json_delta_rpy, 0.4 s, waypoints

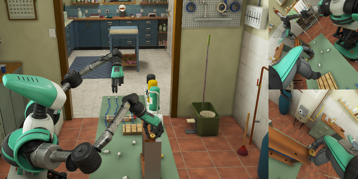R 603 -220 276, 1 1 -100, 97 -23 0, 20, tips 15 28 124, 23 63 125, 7 63 125, -10 40 59, -21 39 54. L 504 273 342, 0 0 -100, 19 98 0, 70, tips 15 -4 125, 24 -89 125, 7 -89 125, -10 -40 66, -22 -39 60. Base. Camera 252 -1363 984, 21 91 -37, 97 -23 -1

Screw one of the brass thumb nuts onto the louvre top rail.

{"right": {"position": {"x": -0.1, "y": 0.9, "z": 0.5}, "rotation": {"roll": -0.4, "pitch": 0.4, "yaw": -22.6}, "grip": 0.05, "thumb": {"thumb_x": 2.9, "thumb_y": 15.2, "thumb_z": -4.1}, "index": {"index_x": -1.1, "index_y": -7.7, "index_z": -2.1}, "middle": {"middle_x": -0.5, "middle_y": -8.1, "middle_z": -3.1}, "ring": {"ring_x": -0.5, "ring_y": 1.4, "ring_z": -2.0}, "little": {"little_x": -0.1, "little_y": 1.4, "little_z": -2.0}}, "left": {"position": {"x": 0.0, "y": 0.4, "z": 0.3}, "grip": 0.74, "thumb": {"thumb_x": 0.1, "thumb_y": 0.6, "thumb_z": 0.0}, "index": {"index_x": 0.0, "index_y": -0.2, "index_z": 0.0}, "middle": {"middle_x": -0.1, "middle_y": -0.6, "middle_z": 0.0}, "ring": {"ring_x": 0.0, "ring_y": 0.0, "ring_z": 0.2}, "little": {"little_x": 0.2, "little_y": 0.0, "little_z": 0.0}}, "base": {"forward": 0.1, "left": -0.1, "turn_left": 0.0}}
